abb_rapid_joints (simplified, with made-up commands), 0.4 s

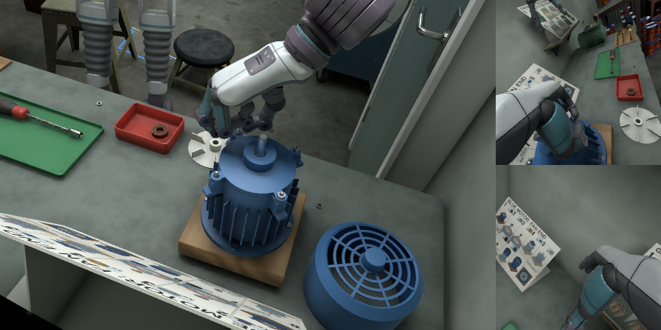R joints 84 37 -62 116 47 -97 64, 682 -70 365, 0 0 -100, 100 0 0, 119, tips 21 -14 152, 30 130 154, 6 130 155. L joints 44 55 -25 98 88 -79 -48, 631 349 176, -1 2 -100, -33 94 2, 4, tips 27 -41 134, 26 -78 136, 9 -54 80. Torso joints 539. Base. Camera 1102 328 621, -68 6 -73, -4 99 12
T_ROB_R: MoveAbsJ [83.8,37.3,-61.5,115.5,46.8,-97.0,64.0], v10, fine, tool0;
T_ROB_R: g_MoveTo 119.0;
T_ROB_R: Set_thumb [21.3,-13.6,151.9];
T_ROB_R: Set_index [30.0,129.6,153.6];
T_ROB_R: Set_middle [5.7,130.3,154.5];
T_ROB_L: MoveAbsJ [43.6,55.0,-25.4,98.5,88.2,-78.6,-48.1], v10, fine, tool0;
T_ROB_L: g_MoveTo 4.3;
T_ROB_L: Set_thumb [27.4,-41.2,133.8];
T_ROB_L: Set_index [26.3,-77.5,136.1];
T_ROB_L: Set_middle [8.8,-54.3,79.8];
Set_torso [539.0];
Set_base [0.0,0.0,0.0];

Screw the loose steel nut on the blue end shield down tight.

T_ROB_R: Set_middle [5.7,130.2,154.5];
T_ROB_L: MoveAbsJ [45.0,55.4,-25.0,98.4,88.9,-80.0,-47.6], v50, fine, tool0;
T_ROB_L: g_MoveTo 3.3;
T_ROB_L: Set_thumb [24.4,-41.2,132.8];
T_ROB_L: Set_index [26.3,-75.5,135.1];
T_ROB_L: Set_middle [8.8,-54.4,91.8];
